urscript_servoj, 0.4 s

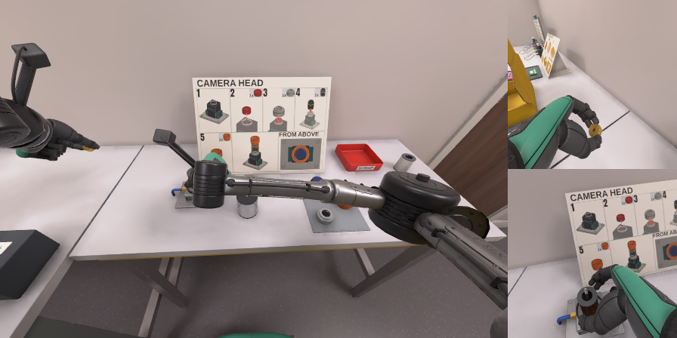R joints 76 14 -82 109 19 -84 131, 500 141 85, 29 60 -75, 90 -44 -1, 56, tips 15 12 125, 24 83 126, 6 82 126, -10 40 66, -21 39 59. L joints 143 86 -127 130 48 -85 131, 505 377 186, 57 -15 -81, -26 -97 0, 18, tips 15 -31 124, 24 -63 125, 6 -64 125, -10 -43 56, -22 -42 51. Torso joints 223. Base. Head -2 34. Camera 153 -2 428, 73 -2 -68, -3 -100 0
servoj([1.3300, 0.2518, -1.4333, 1.8952, 0.3242, -1.4657, 2.2866]) # right
rq_move(107) # right
set_thumb([0.015, 0.012, 0.125]) # right
set_index([0.024, 0.083, 0.126]) # right
set_middle([0.006, 0.082, 0.126]) # right
set_ring([-0.010, 0.040, 0.066]) # right
set_little([-0.021, 0.039, 0.059]) # right
servoj([2.5041, 1.4985, -2.2174, 2.2656, 0.8397, -1.4855, 2.2849]) # left
rq_move(208) # left
set_thumb([0.015, -0.031, 0.124]) # left
set_index([0.024, -0.063, 0.125]) # left
set_middle([0.006, -0.064, 0.125]) # left
set_ring([-0.010, -0.043, 0.056]) # left
set_little([-0.022, -0.042, 0.051]) # left
set_torso([0.223])
set_base([0.000, 0.000, 0.0000])
set_head([-0.0268, 0.6004])

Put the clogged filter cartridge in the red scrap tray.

servoj([1.3264, 0.2455, -1.4370, 1.8842, 0.3180, -1.4596, 2.2893]) # right
rq_move(116) # right
set_thumb([0.015, 0.013, 0.125]) # right
set_index([0.024, 0.080, 0.125]) # right
set_middle([0.006, 0.081, 0.125]) # right
set_little([-0.021, 0.038, 0.060]) # right
rq_move(248) # left
set_thumb([0.015, -0.040, 0.121]) # left
set_index([0.023, -0.060, 0.124]) # left
set_middle([0.006, -0.058, 0.122]) # left
set_little([-0.021, -0.041, 0.051]) # left
